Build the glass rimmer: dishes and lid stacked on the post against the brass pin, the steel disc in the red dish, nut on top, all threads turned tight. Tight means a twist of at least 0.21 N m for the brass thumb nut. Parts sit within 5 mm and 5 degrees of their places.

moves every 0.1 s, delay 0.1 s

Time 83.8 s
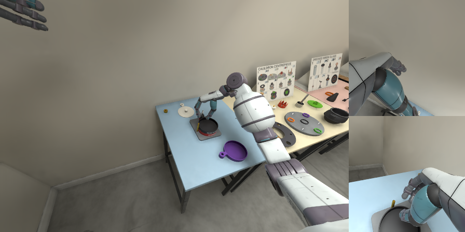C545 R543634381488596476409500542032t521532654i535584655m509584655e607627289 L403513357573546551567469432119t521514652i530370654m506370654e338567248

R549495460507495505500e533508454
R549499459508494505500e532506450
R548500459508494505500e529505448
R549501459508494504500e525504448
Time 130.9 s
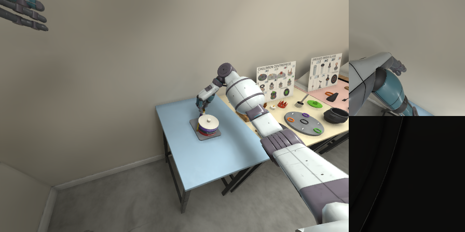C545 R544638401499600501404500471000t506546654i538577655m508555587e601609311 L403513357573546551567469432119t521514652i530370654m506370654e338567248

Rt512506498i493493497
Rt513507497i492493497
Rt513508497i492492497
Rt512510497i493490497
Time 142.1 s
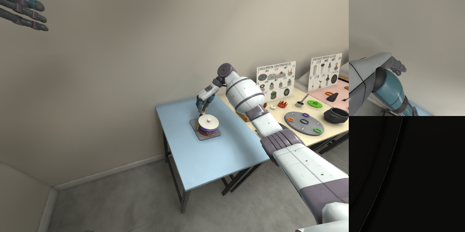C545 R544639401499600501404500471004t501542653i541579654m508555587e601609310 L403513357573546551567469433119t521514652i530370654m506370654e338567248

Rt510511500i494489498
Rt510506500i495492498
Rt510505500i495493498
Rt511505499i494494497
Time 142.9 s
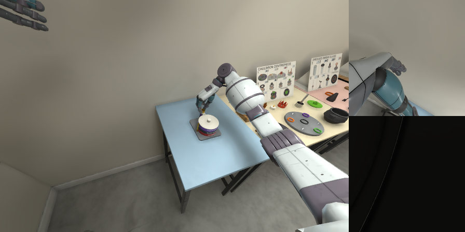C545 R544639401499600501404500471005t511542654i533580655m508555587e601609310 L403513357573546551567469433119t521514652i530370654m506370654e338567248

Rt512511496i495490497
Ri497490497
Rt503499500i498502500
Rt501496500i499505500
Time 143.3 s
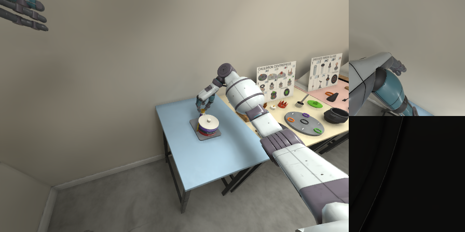C545 R544639401499600501404499471010t520539653i524582655m508555587e601609310 L403513357573546551567469433119t521514652i530370654m506370654e338567248

Rt500496500i501505500
Rt494498500i507502500
Rt486503500i513497500
Rt483508500i516492500
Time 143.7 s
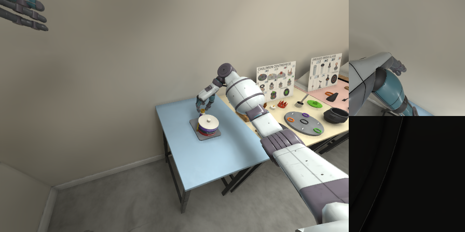C545 R544638401499600501404500471016t517535654i528587655m508555587e601609310 L403513357573546551567469432119t521514652i530370654m506370654e338567249

Rt487510500i512491500
Rt496510499i504491499
R500500500t505511499i497490498
Rt510512499i494489497
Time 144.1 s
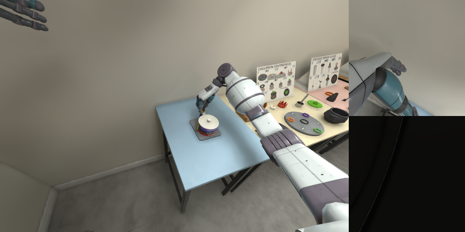C545 R544639401499600501404500471000t502546653i541576654m508555587e601609310 L403513357573546551567469432119t521514652i530370654m506370654e338567248

Rt510506500i494492498
Rt510505500
Rt510505500i494493498
Rt511505499i494493497
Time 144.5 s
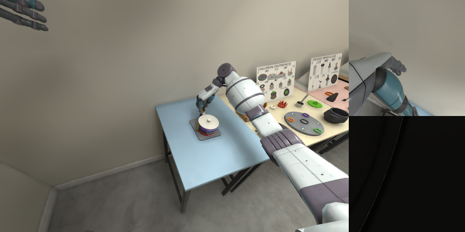C545 R544638401499600501404500471000t506547653i538577655m508555587e601609310 L403513357573546551567469432119t521514652i530370654m506370654e338567248

Rt513506498i493493497
Rt513507497i492492497
Rt513508497i492492497
Rt513510497i494490497
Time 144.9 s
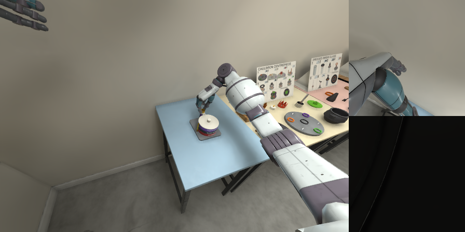C545 R544639401499600501404500471006t512541653i531581655m508555587e601609310 L403513357573546551567469433119t521514652i530370654m506370654e338567248

Ri496490497
Rt504499500i497501500
Rt502496499i499504500
Rt501496499i500505500
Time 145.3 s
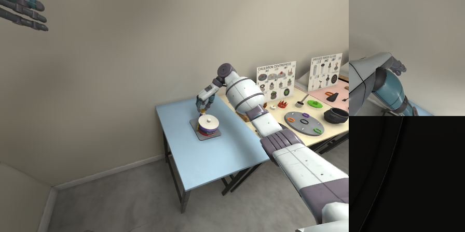C545 R544639401499600501404499471011t520538654i523584655m508555587e601609310 L403513357573546551567469433119t521514652i530370654m506370654e338567248

Rt497497500i504503500
Rt489501500i511499500
Rt484506500i516494500
Rt484510500i514491500
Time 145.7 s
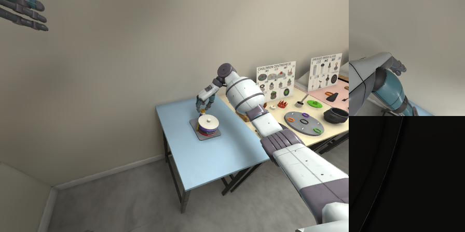C545 R544639401499600501404500471015t513535653i531586655m508555587e601609310 L403513357573546551567469432119t521514652i530370654m506370654e338567248

Rt492510500i507491500
Rt502511500i499490499
Rt509512499i494489497
Rt510512499i494489497
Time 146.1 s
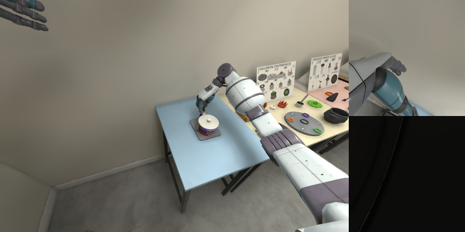C545 R544639401499600501404500471001t502545653i541576655m508556587e601609310 L403513357573546551567469432119t521514652i530370654m506370654e338567248

Rt509506500i495493498
Rt510505500i495493498
Rt511505499i494493497
Rt512506498i493493497
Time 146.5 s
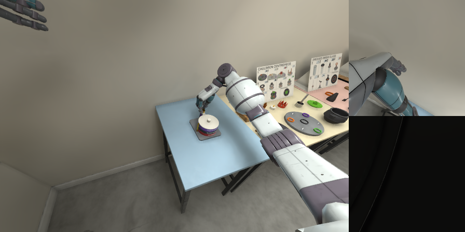C545 R544639401499600501404500471000t506546654i538577655m508555587e601609310 L403513357573546551567469432119t521514652i530370654m506370654e338567248

Rt513507497i493493497
Rt513508497i493492497
Rt512510497i493491497
Rt511511497i495490497
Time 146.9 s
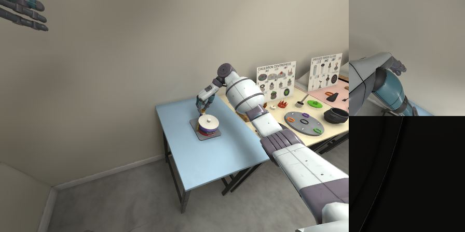C545 R544639401499600501404499471008t515540654i529582655m508555587e601609310 L403513357573546551567469433119t521514652i530370654m506370654e338567248

Rt509512496i497489497
Rt503498499i498503500
Rt501495499i499505500
Rt498496500i502505500
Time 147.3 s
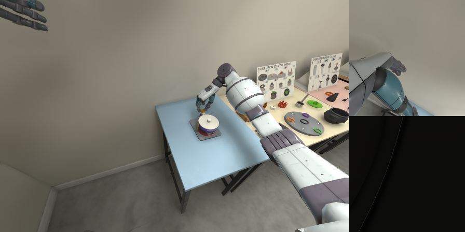C545 R544639401499600501404499471012t521537653i523584655m508555587e601609310 L403513357573546551567469433119t521514652i530370654m506370654e338567248

Rt492499500i508501500
R500501500t485504500i514496500
Rt483509500i516492500
Rt489510500i511491500
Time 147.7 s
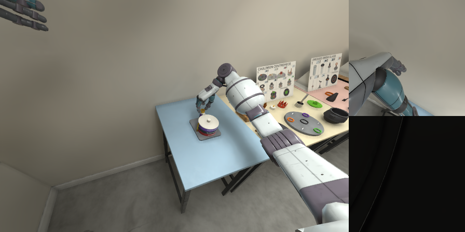C545 R544639401499600501404500471013t509537653i535585655m508555587e601609310 L403513357573546551567469432119t521514652i530370654m506370654e338567248

Rt499510499i503491499
Rt507512499i496489498
Rt510512499i493488497
Rt509506500i494492498
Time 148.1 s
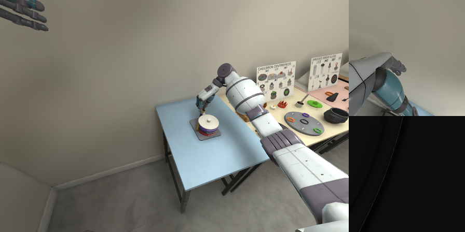C545 R544639401499600501404500471000t504548653i541576655m508555587e601609310 L403513357573546551567469432119t521514652i530370654m506370654e338567248

Rt510505500
Rt511505499i495493497
Rt512505498i494493497
Rt512506498i492493497
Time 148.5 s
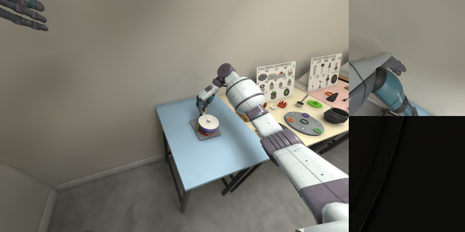C545 R544639401499600501404500471001t507545653i537578655m508555587e601609310 L403513357573546551567469432119t521514652i530370654m506370654e338567248

Rt513507497i492492497
Rt513509497i493491497
Rt512510497i494490497
Rt510511497
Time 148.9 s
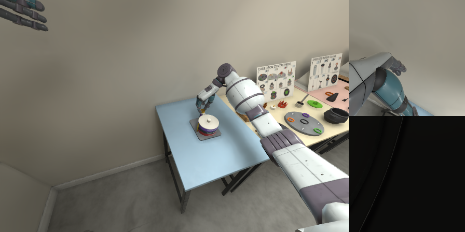C545 R544639401499600501404499471008t515540653i528582655m508555587e601609310 L403513357573546551567469433119t521514652i530370654m506370654e338567248

Rt504499500i497501500
Rt501496500i499504500
Rt500496500i500505500
Rt495498499i505502499
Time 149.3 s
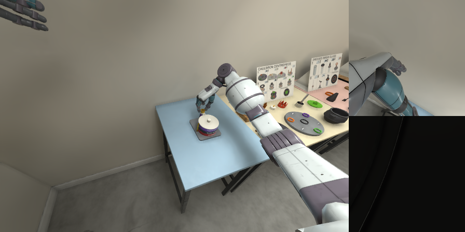C545 R544639401499600501404499471014t521536654i523586655m508555587e601609310 L403513357573546551567469432119t521514652i530370654m506370654e338567248

Rt488502500i512498500
Rt483507500i516493500
Rt485509500i513491500
Rt494510499i505491499
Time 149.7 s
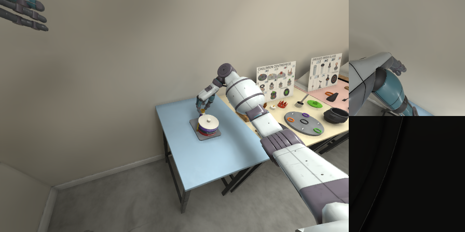C545 R544639401499600501404500471012t508537654i536584655m508555587e601609310 L403513357573546551567469433119t521514652i530370654m506370654e338567248

Rt504511499i498490498
Rt509512499i494489498
Rt511507500
Ri495492498
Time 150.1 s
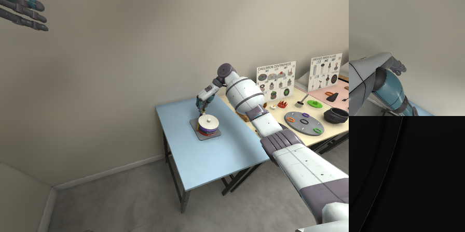C545 R544639401499600501404500471000t504548653i540576655m508555587e601609310 L403513357573546551567469432119t521514652i530370654m506370654e338567248

Rt511505499i495493497
Rt511505499i494493497
Rt512506498i493493497
Rt513507498i492492497
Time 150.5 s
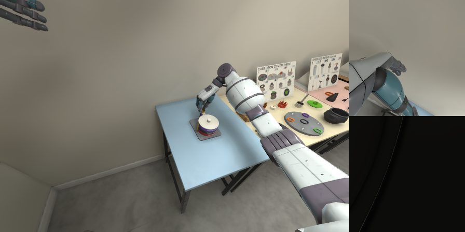C545 R544639401499600501404499471002t508545653i536578655m508555587e601609310 L403513357573546551567469433119t521514652i530370654m506370654e338567248

Rt513508497i492491497
Rt513509497i494490497
Rt511511496i495489497
Rt505499500i497501500
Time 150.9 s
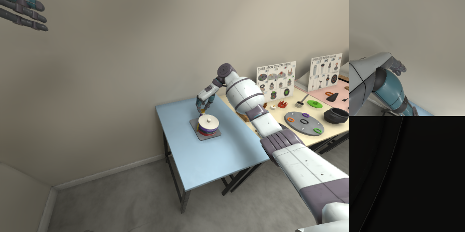C545 R544639401499600501404499471009t517539654i526582655m508555587e601609310 L403513357573546551567469433119t521514652i530370654m506370654e338567248

Rt502497500i498503500
Rt501496500i500505500
Rt498497499i503503499
Rt490500500i509500500
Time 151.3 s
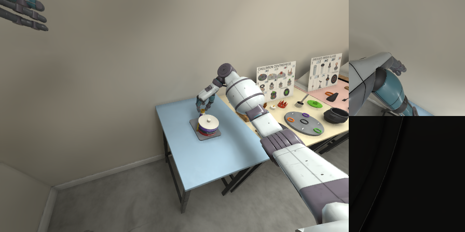C545 R544639401499600501404499471014t521536654i523586655m508555587e601609310 L403513357573546551567469432119t521514652i530370654m506370654e338567248

Rt484505500i515495500
Rt483509500i515491500
Rt490510499i509491499
Rt500511499i501491499
